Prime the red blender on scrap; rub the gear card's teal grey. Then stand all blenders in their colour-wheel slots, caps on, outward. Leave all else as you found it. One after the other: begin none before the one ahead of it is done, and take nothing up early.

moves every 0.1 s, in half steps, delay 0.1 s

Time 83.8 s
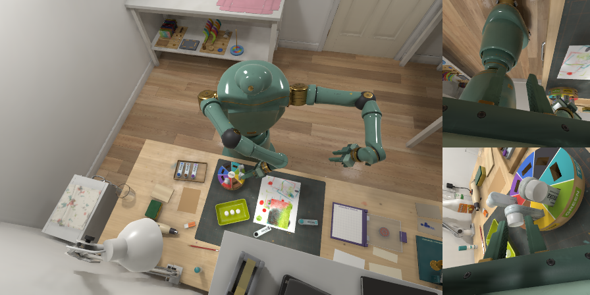C563 R504802357416551482528569566035e492732378 L619784375454582534441500420034e655739428

hold
hold
hold
R515494500
R530486499
R537468498
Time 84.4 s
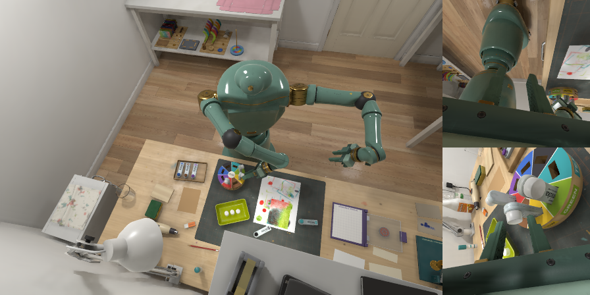C563 R506801357416551482528569566034e493733378 L619784375454582534441500420034e655739428

R534450497499498498500
R520436500
R505430502
R500438500
R500454500
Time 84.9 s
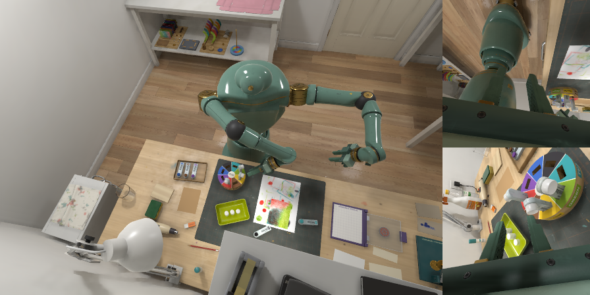C563 R512786356417552481528569566034e497723384 L619784375454582534441500420034e655739428

R498474501
hold
hold
hold
R501498502 B500502497
B503507490
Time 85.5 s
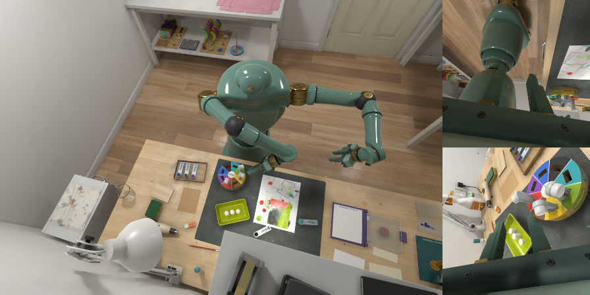C563 R512782356416552481528569566034e497718386 L619784375454582534441500420034e655739428

B507514480
B511522469
B515529459
R500500500 B518535451
B520539444
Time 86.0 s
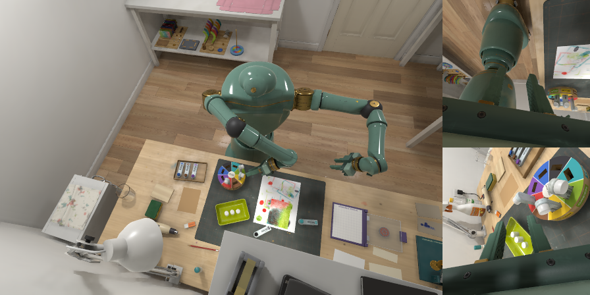C563 R510782353415552489534569563034e498718384 L619784362457582538433500425034e659739411

B523543439
B524545436
B525546434
B525546435
B524545437
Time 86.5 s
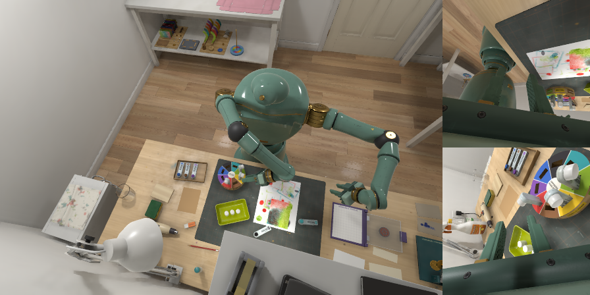C563 R505782345415552509548569554034e500718378 L612784329467582547418500443034e663739367

B521541441
B519537447
B516532455
B513526464
B509518475
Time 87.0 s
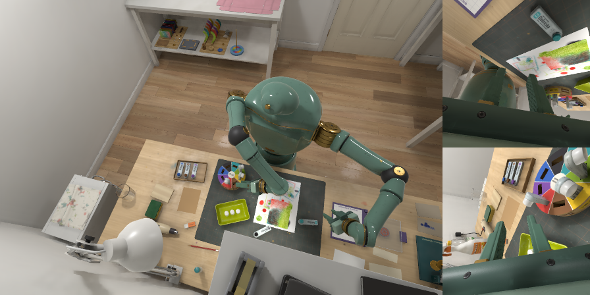C563 R498782340419552527558569543034e500718373 L599784301478582553408500461034e657739328

B505510485
hold
hold
hold
hold
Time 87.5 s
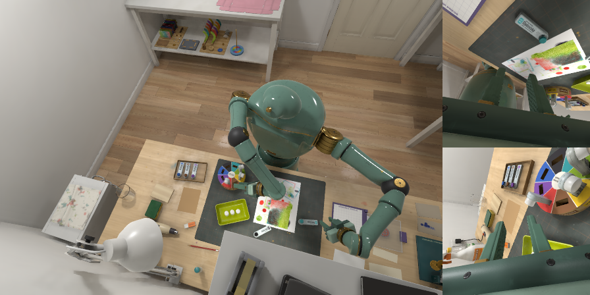C563 R496782339420552531560569539034e500718372 L595784294481582554406500466034e654739318

hold
hold
B499499502
B496493510
B492483523
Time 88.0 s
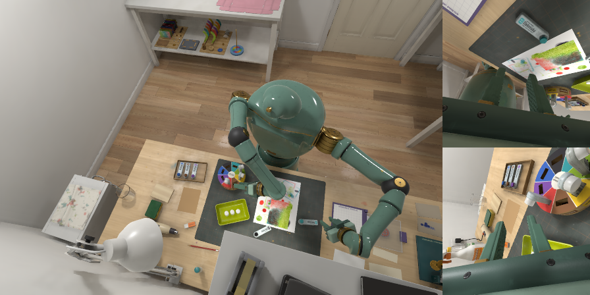C563 R496782339420552530560569540034e500718372 L596784295481582554406500466034e655739319

B488473537
B485464549
B482457558
B480451566
B478447571
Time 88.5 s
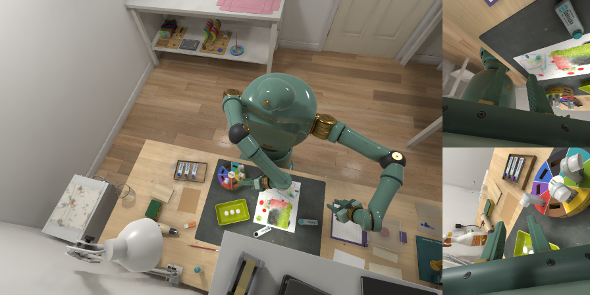C563 R502782343416552516552569550034e500718376 L608784318471582550413500450034e661739347

B477445574
B478445574
B479448570
B480453564
B482459556
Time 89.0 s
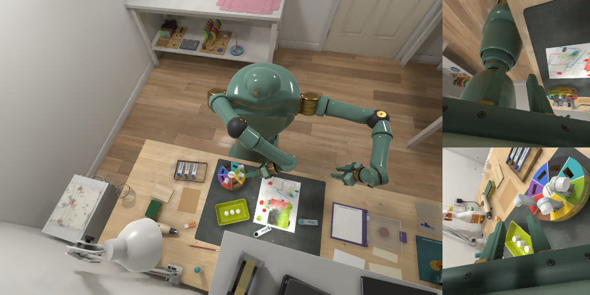C563 R510782353415552493537569562034e499718383 L618784356459582540430500428034e662739399

B485467545
B489476532
B494486519
hold
hold
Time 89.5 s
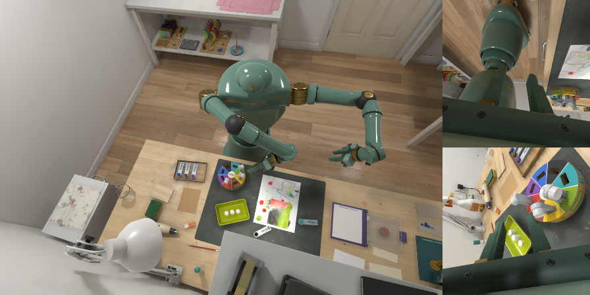C563 R512782358416552482529569566034e498718387 L620784376454582534440500420034e656739428

hold
hold
hold
B501503496
B504508489
